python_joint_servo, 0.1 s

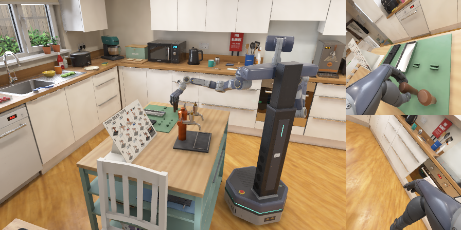R joints 95 24 -44 122 46 -105 -24, 330 -405 112, 0 0 -100, 100 0 0, 96, tips 15 -12 123, 21 106 124, 4 106 125, -13 107 122, -28 104 102. L joints 14 69 66 56 -85 -69 45, 454 647 90, 0 1 -100, 27 -96 0, 24, tips 15 -25 125, 24 -64 126, 7 -64 126, -10 -41 66, -22 -39 59. Torso joints 546. Base. Camera -1458 1060 877, 89 -18 -42, -21 -98 0
right.servo_j([1.662, 0.417, -0.759, 2.138, 0.800, -1.835, -0.419])
right.gripper.move(0.096)
right.move_thumb(0.015, -0.012, 0.123)
right.move_index(0.021, 0.106, 0.124)
right.move_middle(0.004, 0.106, 0.125)
right.move_ring(-0.013, 0.107, 0.122)
right.move_little(-0.028, 0.104, 0.102)
left.servo_j([0.241, 1.209, 1.159, 0.986, -1.484, -1.205, 0.789])
left.gripper.move(0.024)
left.move_thumb(0.015, -0.025, 0.125)
left.move_index(0.024, -0.064, 0.126)
left.move_middle(0.007, -0.064, 0.126)
left.move_ring(-0.010, -0.041, 0.066)
left.move_little(-0.022, -0.039, 0.059)
torso.move(0.546)
base.move(0.000, 0.000, 0.000)

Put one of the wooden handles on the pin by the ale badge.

left.gripper.move(0.007)
left.move_thumb(0.017, -0.044, 0.119)
left.move_index(0.023, -0.056, 0.123)
left.move_middle(0.006, -0.056, 0.122)
left.move_ring(-0.010, -0.041, 0.064)
left.move_little(-0.021, -0.039, 0.056)
